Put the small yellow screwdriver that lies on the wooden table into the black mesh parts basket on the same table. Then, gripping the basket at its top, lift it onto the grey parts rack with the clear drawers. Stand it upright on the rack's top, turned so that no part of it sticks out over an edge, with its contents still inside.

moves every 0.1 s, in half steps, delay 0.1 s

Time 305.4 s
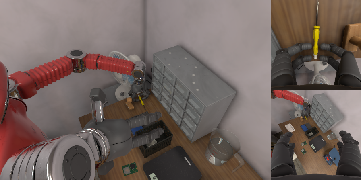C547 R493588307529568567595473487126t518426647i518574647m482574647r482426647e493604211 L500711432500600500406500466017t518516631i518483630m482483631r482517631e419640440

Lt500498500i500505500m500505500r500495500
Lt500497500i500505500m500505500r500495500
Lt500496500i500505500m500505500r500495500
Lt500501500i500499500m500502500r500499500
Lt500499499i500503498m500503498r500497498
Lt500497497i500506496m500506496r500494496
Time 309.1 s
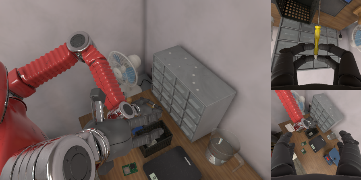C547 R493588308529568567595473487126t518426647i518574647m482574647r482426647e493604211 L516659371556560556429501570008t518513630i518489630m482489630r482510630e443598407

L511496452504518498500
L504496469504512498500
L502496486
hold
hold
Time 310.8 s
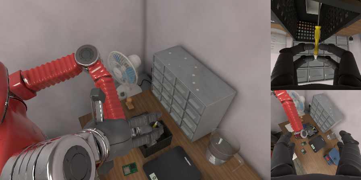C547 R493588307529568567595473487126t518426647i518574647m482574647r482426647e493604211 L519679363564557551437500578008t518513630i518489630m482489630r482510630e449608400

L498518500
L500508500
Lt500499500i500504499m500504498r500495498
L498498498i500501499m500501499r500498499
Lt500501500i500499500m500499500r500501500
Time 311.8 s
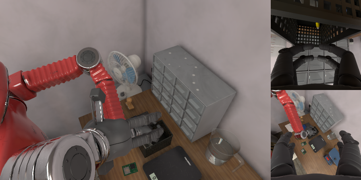C547 R493588307529568567595473487126t518426647i518574647m482574647r482426647e493604211 L519682363564558551438500578013t518515630i518487630m482487630r482512630e450611399

hold
hold
hold
Li500499500
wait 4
L500476500t500503500i500496500m500497500r500504500
L500456500496498500500t500505500i500495500m500495500r500506500
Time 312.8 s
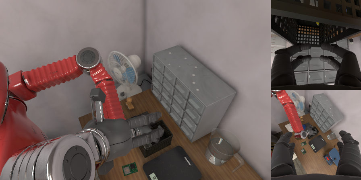C547 R493588307529568567595473487126t518426647i518574647m482574647r482426647e493604211 L519682363564558551438500578023t518520630i518481630m482481630r482519630e450611399

L502444500486494502500e488480520
L506452499476488505500
L508472503471484507500t500501501
L510488503467482508500
L508498503467482508500
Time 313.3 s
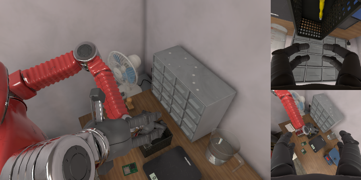C547 R493588308529568567595473487126t518426647i518574647m482574647r482426647e493604211 L520673363558566547432509573032t518525630i518476630m482476630r482524631e448607403

L510498501464482506500
L510498501464480506500
L508500501464480506500
L508498503467482508500
L508500503467482508500
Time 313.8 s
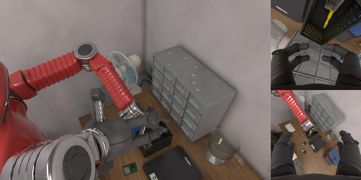C547 R493588307529568567595473487126t518426647i518574647m482574647r482426647e493604211 L522673363547582533420524555033t518525631i518476630m482476630r482525631e446612409

L510498503466482506500
L508500503464482506500
L508500503464482506500
L508500503467482508500
L510500503467482508500
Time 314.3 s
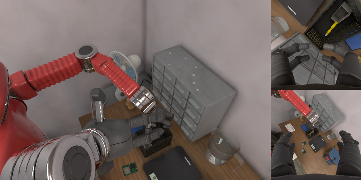C547 R493588308529568567595473487126t518426647i518574647m482574647r482426647e493604211 L525674363537592513411531533033t518525631i518476630m482476630r482525631e444617413

L508500503464482506500
L508502503464482506500
L509500505466482506500
L508500503467482508500
L508502501467482508500
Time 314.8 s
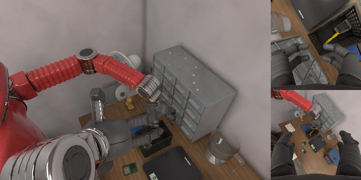C547 R493588308529568567595473487126t518426647i518574647m482574647r482426647e493604211 L527675364530595489405531508033t518525631i518476630m482476630r482525631e442624417

L508502503464480506500
L507502505464480506500
L507502505466482506500
L508502501466482506500
L508504501467482508500
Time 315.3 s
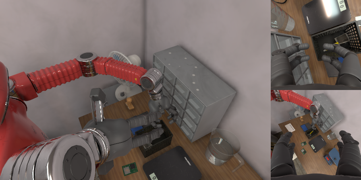C547 R493588308529568567595473487126t518426647i518574647m482574647r482426647e493604211 L529676364528590466404523483033t518525631i518476630m482476630r482525631e440631420

L506502503465482508500
L506502503464482506500
L506502503466482506500
L506502501470484506500
L504502502476486505500
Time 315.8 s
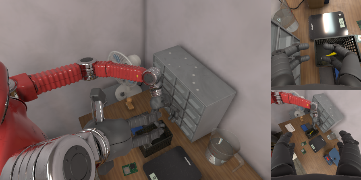C547 R493588308529568567595473487126t518426647i518574647m482574647r482426647e493604211 L532677364529578445408508463033t518525631i518476630m482476630r482525631e437640422

L502500500482490504500
L500498500490494501500
L500498498
hold
hold
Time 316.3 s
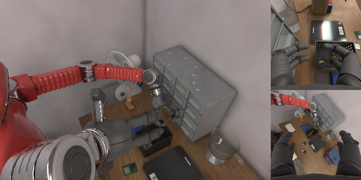C547 R493588307529568567595473487126t518426647i518574647m482574647r482426647e493604211 L533678364532571437411500455033t518525631i518476630m482476630r482525631e435644423

hold
L501510492498500500500t500496500i500503500m500503500r500497500
L504526485t500496498i500505498m500505498r500495498
L506538483t500498499i500501500m500501500r500499500
L508536485t500497500i500503500m500503500r500497500
L506536485t500497499i500506498m500506498r500494498
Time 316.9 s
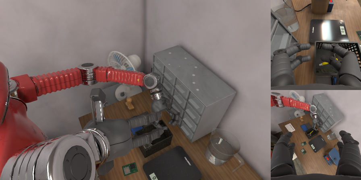C547 R493588307529568567595473487126t518426647i518574647m482574647r482426647e493604211 L534683362532570436411500455026t518521630i518479630m482479630r482522630e436646421

L504534485t500491495i500516492m500516492r500484492
L503532490t500500501i500500501m500500501r500499501
L503530492t500498500i500502500m500503500r500497500
L501524492t500504503i500492505m500492505r500508505
L501518494
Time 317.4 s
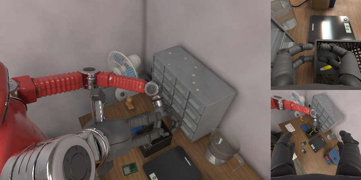C547 R493588308529568567595473487126t518426647i518574647m482574647r482426647e493604211 L535692359532570436411500455015t518517629i518486628m482486628r482514628e437651418

L500508498
hold
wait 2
Lt500495500i500504500m500504500r500496500
Lt500494500i500505500m500505500r500495500
Li500505500m500505500r500495500
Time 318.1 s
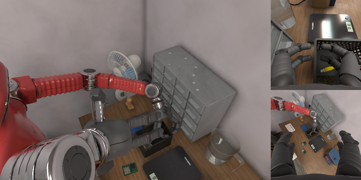C547 R493588308529568567595473487126t518426647i518574647m482574647r482426647e493604211 L535695358532570437411500455021t518518630i518482631m482481631r482519631e437652417

Lt500497500i500505500m500505500r500495500
Lt500498500i500505500m500505500r500495500
Lt500497500i500505500m500505500r500495500
Lt500497500i500505500m500505500r500495500
Lt500496500i500505500m500505500r500495500
